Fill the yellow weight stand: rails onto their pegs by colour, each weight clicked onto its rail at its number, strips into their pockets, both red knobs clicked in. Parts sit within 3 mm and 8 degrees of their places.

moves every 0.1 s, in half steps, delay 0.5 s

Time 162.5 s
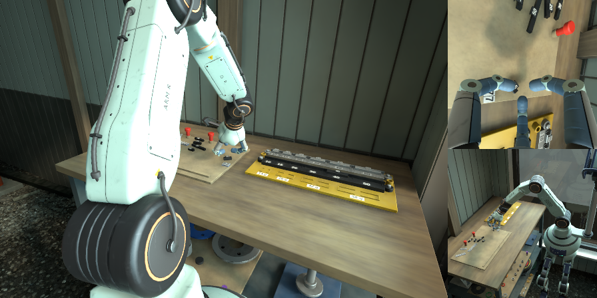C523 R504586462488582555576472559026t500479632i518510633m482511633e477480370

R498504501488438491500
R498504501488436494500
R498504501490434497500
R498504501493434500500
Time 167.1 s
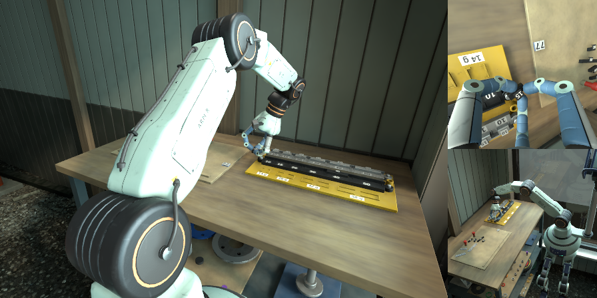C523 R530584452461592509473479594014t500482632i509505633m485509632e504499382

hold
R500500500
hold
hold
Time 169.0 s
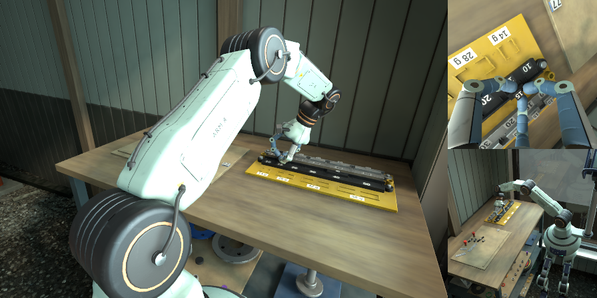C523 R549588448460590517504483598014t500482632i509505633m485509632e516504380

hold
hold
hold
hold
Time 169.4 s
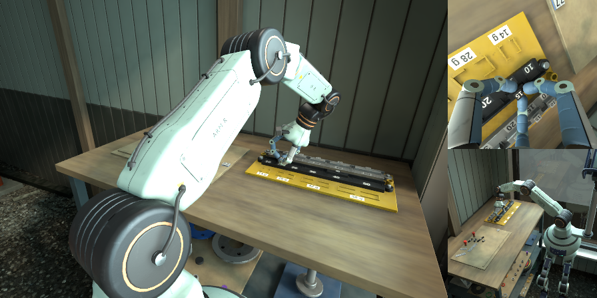C523 R549590448460590517504483598014t500482632i509505633m485509632e516505380

Ri499499500m501499500
Rt500499500i499500500m501500500
Rt500498500i502501500m498501500
Rt500495500i504502500m496502500
hold
Rt500499500i504502500
Ri507504500m500499500
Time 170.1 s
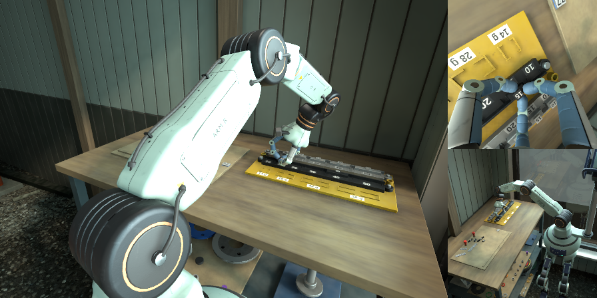C523 R549590448460590517504483598014t500482632i509505632m485509632e516505380

Rt500501500m501500500
R500492500m501500500
R500476500m500500501
R502472499497500492500t500500501
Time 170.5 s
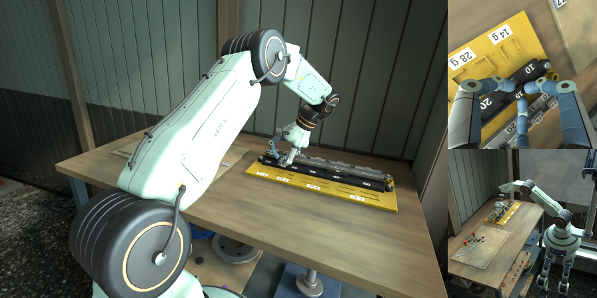C523 R549591448460590517504483598021t500478632i511507632m482511632e516505380

R502484499491500482500m499500500
R502496499486502471500t500505501i496498501m504497500
R502498499484502465500t500505500m505497500
R503498498484500465500t500505500i496498500
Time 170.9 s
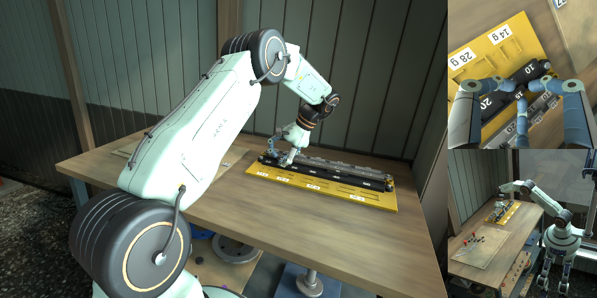C523 R549590448460590517504483598025t500479632i518510632m482511632e516505380

R503498498486500468500t500504500i495497500m505498500
R504500499488500474500t500504500i495497500m505497500
R502498499491500482500t500504500m505497500
R500504500494500489500t500504500i495497500m505497500
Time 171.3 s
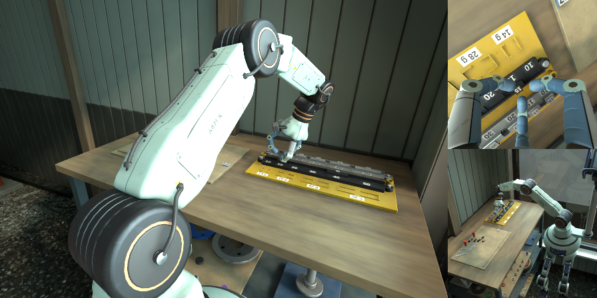C523 R550587448472595512502488599025t500480633i518510632m482510633e511501380

R500512500t500505500i495497500m505497500
R500518500499500498500t500505500i495497500m505497500
R500518500t500505499i495497499m504498499
R500516500t500501499i498499498m502499498
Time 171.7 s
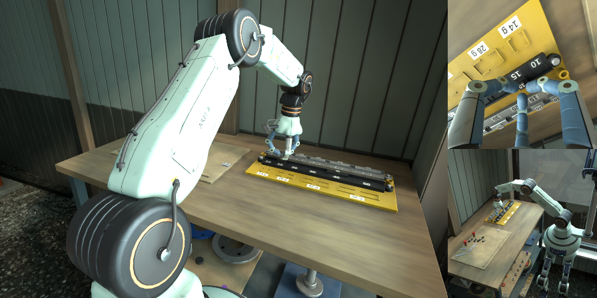C523 R551586447495600502501498600012t500486633i512507633m488507633e503497381

R500522500t500504497i495497496m506497496
R502528499t500506496i491495494m509495494
R502532499t500508496i489494493m511494493
R500536500i490494494
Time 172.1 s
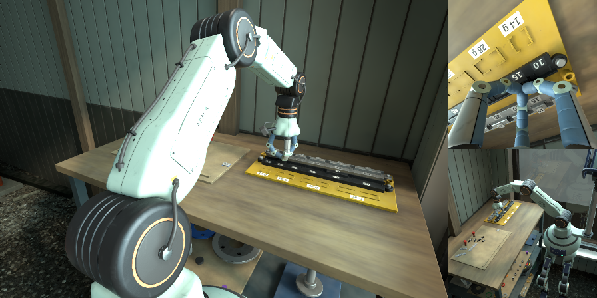C523 R551589447500600500501500600001t500491633i507504634m493504634e502497382

R500538500t500507497
R500540497
hold
hold
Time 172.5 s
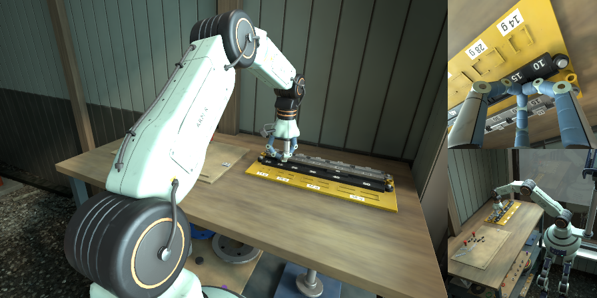C523 R551590447501600500501500600000t500492631i507504632m494503632e502498382

hold
R499518498
R496496501
R473472510497500500500
R444452522498500497500m509495493
R413462534496502495500t500501497i496498496m504498495
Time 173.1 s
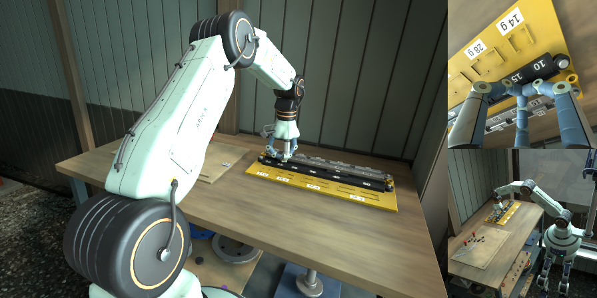C523 R551590447501600501501499600000t500493630i506504630m494503631e502498382

R395486543496502495500t500493500i505503499m495503499
R387496546495502494500t500487502i512507501m488507500
R384500546495502494500t500488502m489507501
R386500544495502494500
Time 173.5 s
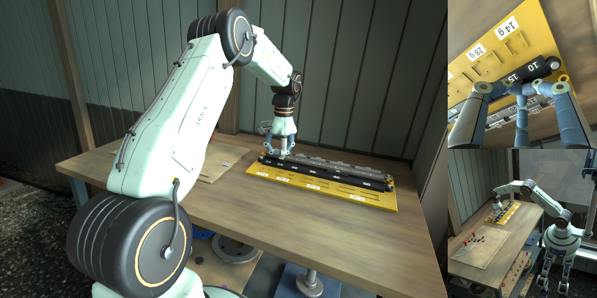C523 R549587448501600499501501600000t500493632i506503632m494503632e500497382

R386500547495502494500t500497499
R386502547495502494500i502501500
R384502548498502494500m499501500
R387502546498502494500
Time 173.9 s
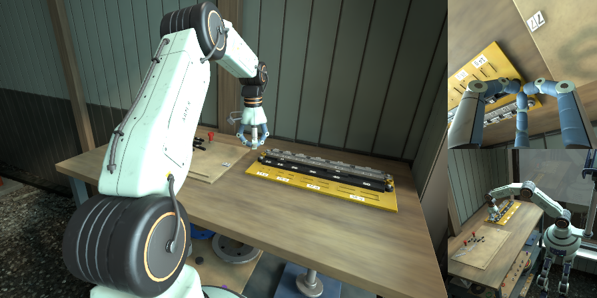C523 R524582457506600496503504600013t500484633i512507632m488506632e487494384

R387502546495502494500
R395510543496502495500
R410518537498502497500
R442526523498502497500
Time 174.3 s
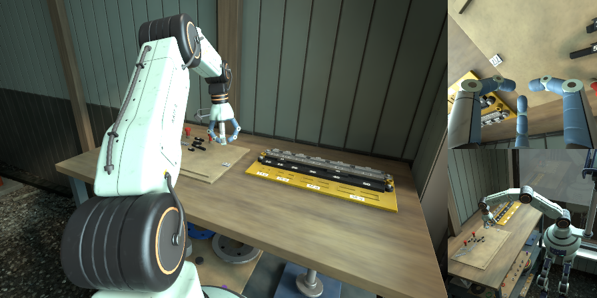C523 R499582467512599492505507600025t500479632i518510633m482510633e475498389

R467532512
R486520505
R497506502
hold
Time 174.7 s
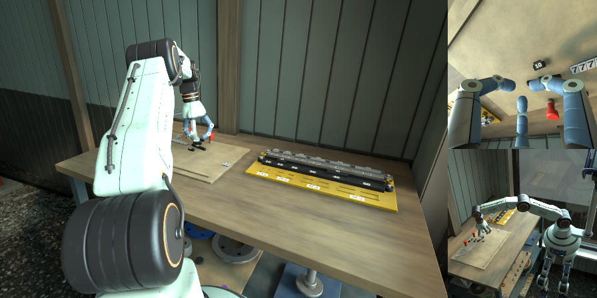C523 R475584477516598489507510599026t500479632i518510633m482511633e464509396

hold
hold
R497502502t500505500i495498500m504497500
R492502506
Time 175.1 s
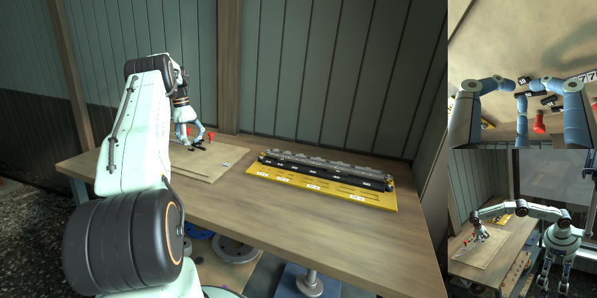C523 R468588479518598488508510599026t500479632i518510633m482511633e461517400

R492504509i495497500m504497500
R492504509t500504501i496497500m505498500
R492504509i496497500m505498500
R492504509t500504500i495497500m505498500
R490504507501500502500t500505500i495497500m505497500
R492506506t500505500i495497500m505497500
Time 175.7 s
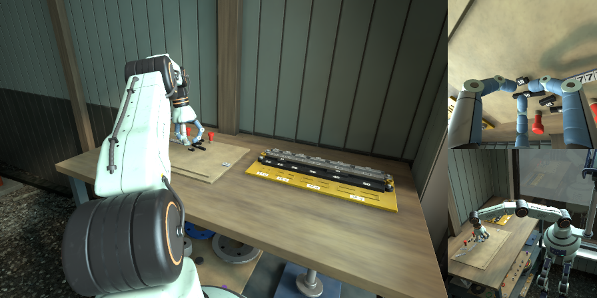C523 R467589480517598489508510599020t500483632i515509633m484509633e460518401

R496510505t500505500i495497500m505497500
R500518503t500505500i496498500m505497500
R498520501t500501499i498499498m502499498
R499520498t500503497i495497496m505497496
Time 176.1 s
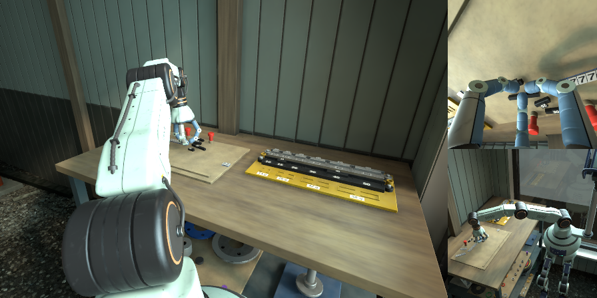C523 R465590482517598489508510599009t500487633i511506633m489506633e460523402

Rt500504497m505497496
R500502500
hold
hold
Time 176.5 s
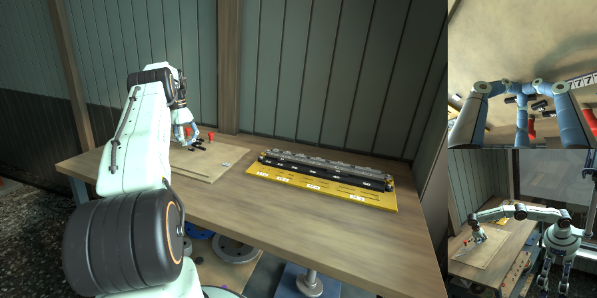C523 R464592483517598489508510599000t500492634i507504634m493504634e460525403

R510500493
R522500486
R525498484
R524500482t500505497i492496495m508496495
R524500482t500508495i488494492m511494492
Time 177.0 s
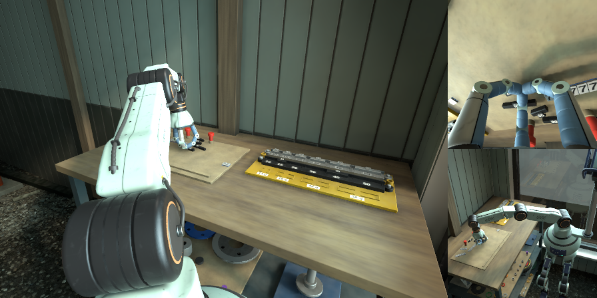C523 R464594483517598489508510599000t500492633i507503634m493504634e460525403

R526500481i488494491m511494491
R527500483t500505497i491496494m508495494
R525500484t500503498i494497496m506497496
R524500482t500504497i493496495m506496495
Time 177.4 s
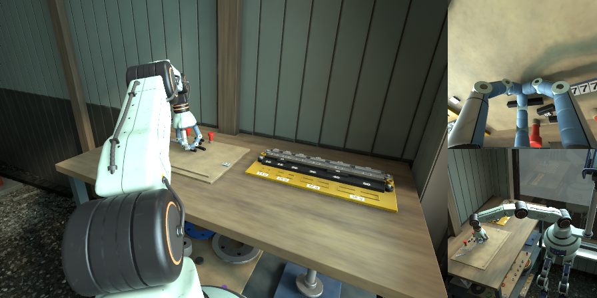C523 R468595480517598489508510599000t500493633i507503634m494504634e461520401

R524500482
R525498484t500504498i494497496m506497496
R524496485t500504497i493496495m506496495
R516484488t500504498i494497496m506497496
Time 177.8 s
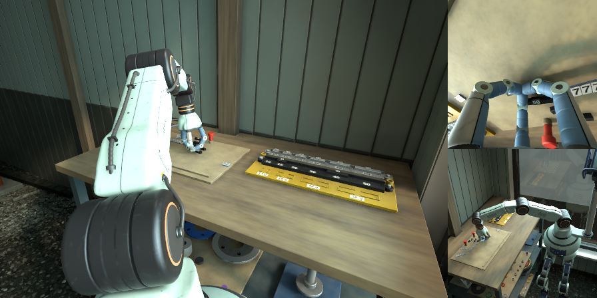C523 R473595476517598489508510599000t500493633i506503634m494504633e462514399

R512470489
R516470485t500505497i493496495m507496495
R520476483i492496493m508495494
R513488488t500506496i491495493m509495493
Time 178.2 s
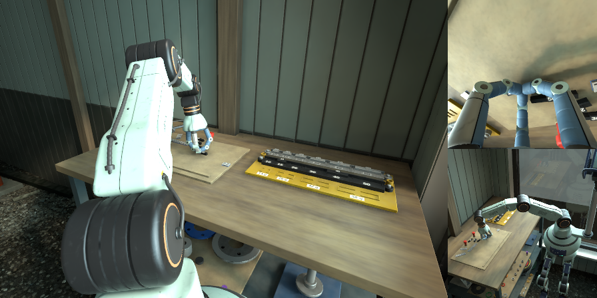C523 R479595473517598489508510599000t500493633i506503634m494504633e464509396

hold
Rt500501497i496498495m504498495
Rt500492499i505503498m495503498
Rt500487500i511507499m488507499
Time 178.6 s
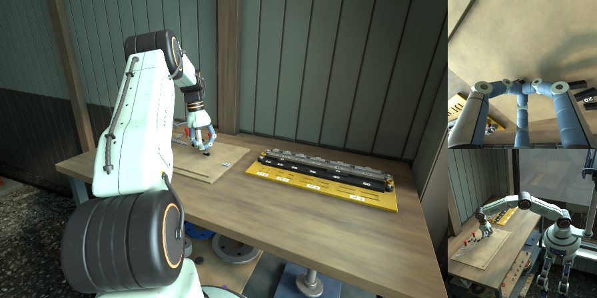C523 R482590470517598489507510599000t500493633i506503634m494504634e465504394

Rt500488501i511507500
Rm491505501
hold
hold
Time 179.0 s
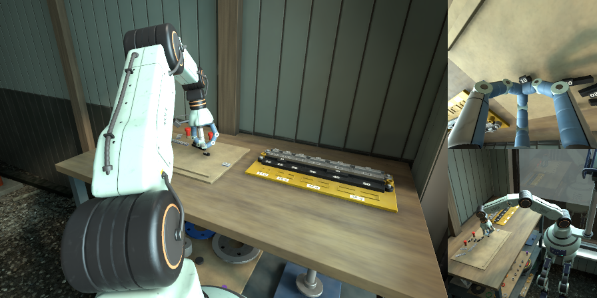C523 R484588468517598489508510599000t500493633i506503634m494504633e466502392

hold
hold
hold
hold
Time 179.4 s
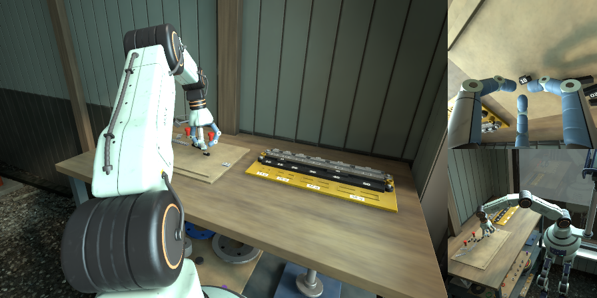C523 R484588468517598489508510599022t500480633i516509632m483510632e466503392

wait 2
R500494500506500508500
R500490500513500518500t500499500i501501500
R500494500520500530500
R498502501526498538500
R498506501528500541500
R498508501528500541500
R500506503522500533500
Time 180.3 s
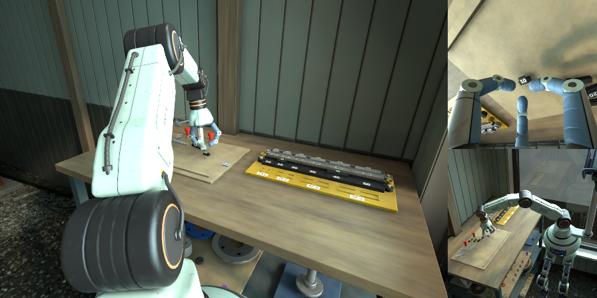C523 R484588469514599491507508599026t500479633i518510633m482511632e466501392

R500502503517500523500
R498502501508500511500
R500500500
hold
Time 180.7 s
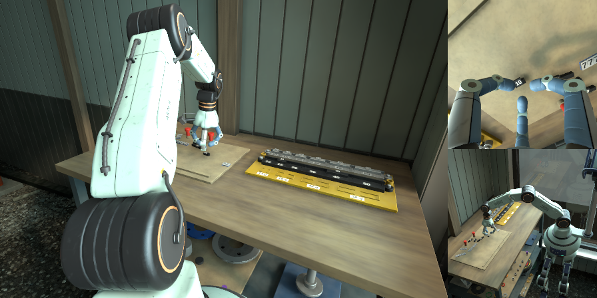C523 R483588469488599508507493600027t500478633i519511633m482511632e472494386

hold
hold
hold
hold
